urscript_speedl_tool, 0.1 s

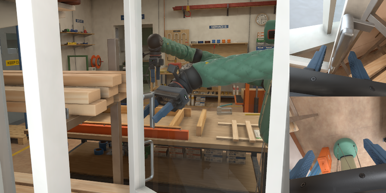R 58 194 1617, 0 100 0, 27 0 96, 110. L 11 209 825, -68 49 -55, -63 0 77, 50. Camera 1527, 0 18 98, 100 2 0

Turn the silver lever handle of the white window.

speedl(in_tool([0.003, -0.003, 0.001, 0.00, 0.00, 0.00]), a=5) # right
rq_move(0) # right
speedl(in_tool([0.001, 0.001, 0.005, 0.00, 0.00, 0.00]), a=5) # left
rq_move(232) # left
